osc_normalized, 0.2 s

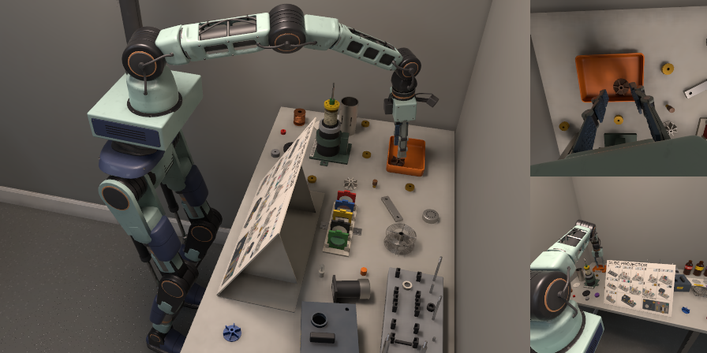R 692 250 67, 10 3 -99, 29 -96 0, 50. Base. Camera 697 -1123 1109, -22 71 -66, 95 30 0

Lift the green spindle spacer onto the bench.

[0.003, 0.003, 0.290, -0.002, 0.000, 0.008, 0.57, 0.000, 0.000, 0.000]
